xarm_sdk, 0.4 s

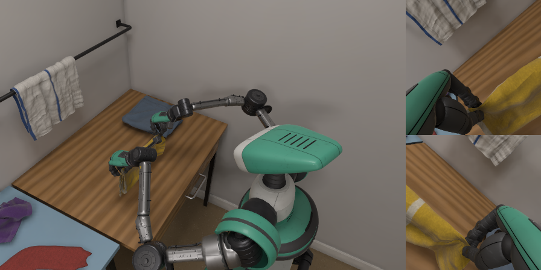R 615 -107 1045, 10 0 -99, 98 14 10, 0, tips 17 34 125, 22 50 125, 8 48 125, -12 47 122, -28 49 110. L 603 141 1044, 14 0 -99, -99 0 -14, 0, tips 17 -36 125, 22 -50 126, 8 -50 126, -13 -47 122, -28 -49 109. Base. Camera 23 683 1952, 31 -67 -67, -87 -49 9
right.set_servo_cartesian([614.9, -106.7, 1044.7, 174.1, 0.6, 98.2])
right.set_gripper_position(0)
right.move_thumb(17.2, 34.3, 124.5)
right.move_index(21.8, 50.0, 125.3)
right.move_middle(7.8, 47.6, 125.5)
right.move_ring(-12.3, 47.2, 122.0)
right.move_little(-27.8, 48.9, 109.6)
left.set_servo_cartesian([602.5, 141.1, 1043.9, -172.0, 0.0, -90.2])
left.set_gripper_position(0)
left.move_thumb(17.1, -35.6, 124.5)
left.move_index(21.6, -50.4, 125.7)
left.move_middle(8.4, -50.0, 125.7)
left.move_ring(-12.7, -47.1, 122.0)
left.move_little(-28.0, -48.6, 109.4)
base.move(0.0, 0.0, 0.0)

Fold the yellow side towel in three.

right.set_servo_cartesian([609.7, -166.6, 1043.2, 173.8, 0.5, 97.4])
right.move_thumb(19.8, 69.3, 107.6)
right.move_index(18.9, 32.5, 116.2)
right.move_middle(4.7, 37.4, 119.5)
right.move_ring(-12.3, 47.9, 122.0)
right.move_little(-27.8, 48.8, 109.6)
left.set_servo_cartesian([598.1, 80.5, 1043.2, -172.0, 0.1, -91.1])
left.move_thumb(19.8, -71.3, 107.2)
left.move_index(18.6, -29.4, 115.5)
left.move_middle(5.3, -39.2, 119.9)
left.move_ring(-12.6, -46.6, 121.8)
left.move_little(-27.9, -48.5, 109.4)
